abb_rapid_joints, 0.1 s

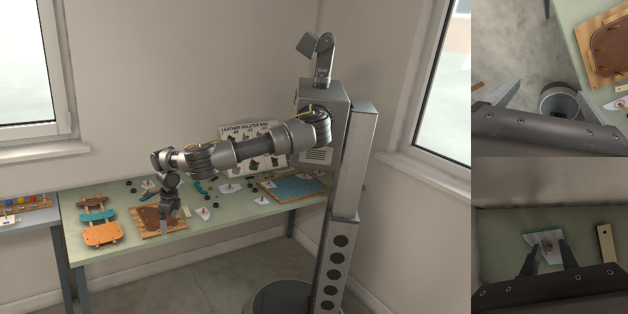R joints 13 77 -116 46 0 19 47, 9 -859 28, -19 -22 -96, -76 65 0, 36. L joints 75 27 -97 71 -73 -8 133, 577 258 132, 0 0 -100, 0 -100 0, 110. Torso joints 839. Base. Camera 157 1405 970, 13 -90 -41, -98 -17 5
T_ROB_R: MoveAbsJ [13.5,77.0,-116.4,46.2,-0.2,19.3,47.4], vmax, fine, tool0;
T_ROB_R: g_MoveTo 35.6;
T_ROB_L: MoveAbsJ [75.2,26.8,-97.1,70.5,-72.6,-7.9,133.4], vmax, fine, tool0;
T_ROB_L: g_MoveTo 110.0;
Set_torso [838.7];
Set_base [0.0,0.0,0.0];

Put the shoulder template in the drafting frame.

T_ROB_R: MoveAbsJ [12.7,76.2,-116.2,45.1,0.3,19.5,47.9], vmax, fine, tool0;
T_ROB_L: MoveAbsJ [75.2,26.7,-97.1,70.5,-72.6,-7.9,133.3], vmax, fine, tool0;
